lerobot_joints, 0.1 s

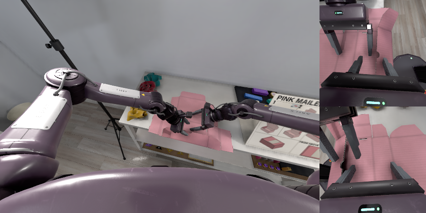R joints 88 72 -122 107 -27 17 -131, 435 -207 18, 16 63 -76, 97 -25 0, 103. L joints 86 14 -114 99 -28 0 -116, 376 -155 41, -5 -62 -78, -96 26 -14, 58. Torso joints 690. Base. Head 0 54. Camera 121 0 612, 58 0 -81, 0 -100 0
{"right_j1.pos": 88.0, "right_j2.pos": 71.7, "right_j3.pos": -122.3, "right_j4.pos": 107.4, "right_j5.pos": -27.2, "right_j6.pos": 17.2, "right_j7.pos": -131.0, "right_grip.pos": 93, "left_j1.pos": 85.6, "left_j2.pos": 14.1, "left_j3.pos": -113.8, "left_j4.pos": 99.4, "left_j5.pos": -28.2, "left_j6.pos": 0.2, "left_j7.pos": -116.0, "left_grip.pos": 53, "t1.pos": 690.2, "forward.pos": 0.0, "left.pos": 0.0, "turn_left.pos": 0.0, "pan.pos": 0.0, "tilt.pos": 54.4}

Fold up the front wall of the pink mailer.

{"right_j1.pos": 87.3, "right_j2.pos": 71.4, "right_j3.pos": -122.7, "right_j4.pos": 107.7, "right_j5.pos": -26.4, "right_j6.pos": 15.7, "right_j7.pos": -131.3, "right_grip.pos": 95, "left_j1.pos": 84.8, "left_j2.pos": 13.3, "left_j3.pos": -115.1, "left_j4.pos": 98.4, "left_j5.pos": -27.4, "left_j6.pos": -2.8, "left_j7.pos": -117.2, "left_grip.pos": 51, "t1.pos": 688.5, "forward.pos": 0.1, "left.pos": 0.0, "turn_left.pos": 0.0, "pan.pos": 0.0, "tilt.pos": 54.4}
